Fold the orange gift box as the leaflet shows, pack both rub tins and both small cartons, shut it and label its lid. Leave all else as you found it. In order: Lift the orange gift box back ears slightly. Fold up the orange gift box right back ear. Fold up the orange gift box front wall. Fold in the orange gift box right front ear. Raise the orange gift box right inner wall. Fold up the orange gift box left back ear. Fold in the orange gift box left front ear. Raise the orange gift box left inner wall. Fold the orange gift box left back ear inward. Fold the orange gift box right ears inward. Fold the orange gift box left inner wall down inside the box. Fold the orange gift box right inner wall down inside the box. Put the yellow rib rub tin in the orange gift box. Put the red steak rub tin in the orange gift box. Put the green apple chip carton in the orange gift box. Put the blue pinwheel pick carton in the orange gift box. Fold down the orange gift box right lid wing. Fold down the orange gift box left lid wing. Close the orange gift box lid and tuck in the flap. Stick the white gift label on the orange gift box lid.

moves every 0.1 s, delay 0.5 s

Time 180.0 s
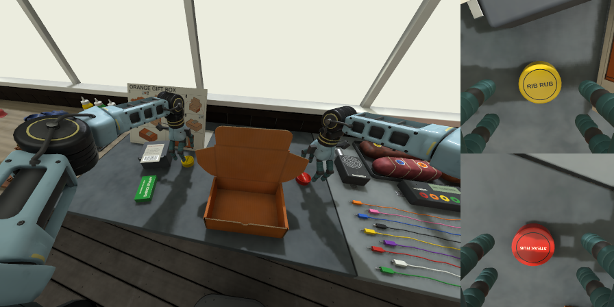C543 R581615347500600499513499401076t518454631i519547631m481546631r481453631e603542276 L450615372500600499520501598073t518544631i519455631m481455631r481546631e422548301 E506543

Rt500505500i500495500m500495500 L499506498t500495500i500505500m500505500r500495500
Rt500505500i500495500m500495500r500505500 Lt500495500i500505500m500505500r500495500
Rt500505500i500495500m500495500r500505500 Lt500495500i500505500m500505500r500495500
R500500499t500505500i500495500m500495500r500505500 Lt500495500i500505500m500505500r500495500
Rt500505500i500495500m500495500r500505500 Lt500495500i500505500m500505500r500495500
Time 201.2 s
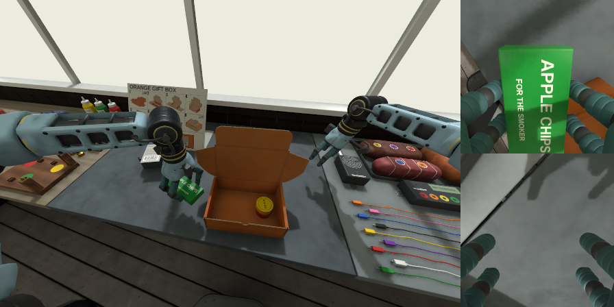C543 R594606357490599514419500442076t518454631i519546631m481546631r481454631e606543274 L468601316499600500557501582050t518532631i519466631m481466631r481532631e399537286 E506543

L536527498501486499500
L519540499
L507549500
L500553500e509522507
L498550500
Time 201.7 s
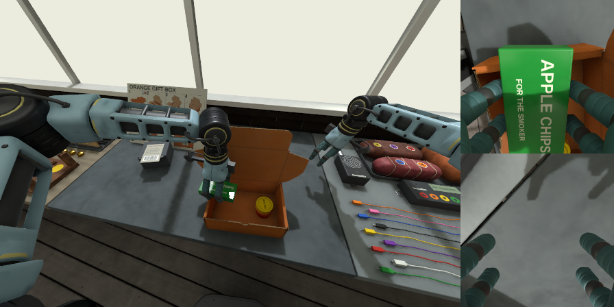C543 R594606357490598514419500442076t518454631i519546631m481546631r481454631e606542274 L494601316499600499525501597050t518532631i519466631m481466631r481532631e421532298 E506543

L499541499
L499529499
L499517499
hold
hold
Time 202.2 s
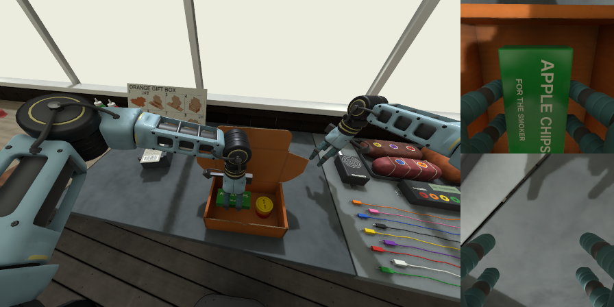C543 R594606357490598514419500442076t518454631i519546631m481546631r481454631e606542274 L504619315499600500513500599050t518532631i519466631m481466631r481532631e433540303 E506543

hold
hold
hold
L498500499
L497500499
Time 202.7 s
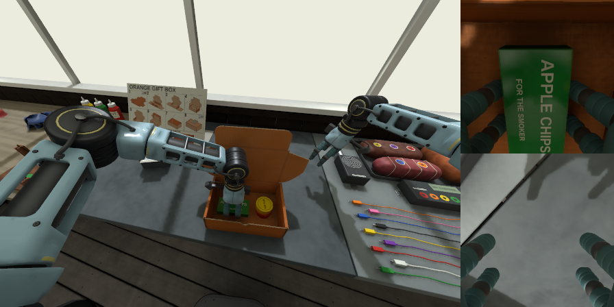C543 R594606357490598514419499442076t518454631i519546631m481546631r481454631e606542273 L504629315499600500513500599050t518532631i519466631m481466631r481532631e434544304 E506543

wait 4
Rt500502500i500496500m500496500r500503500 Lt500496499i500507499m500507499r500494499
Rt500506500i500490500m500490500r500509500 Lt500500499i500501500m500500499r500501500
Rt500501500i500499500m500499500r500501500 Lt500502500i500498500m500498500r500502500
Rt500498500r500498500 Lt500504500i500496500m500496500r500504500
L499500500t500511500i500490500m500490500r500510500
Lt500511500i500490500m500490500r500510500
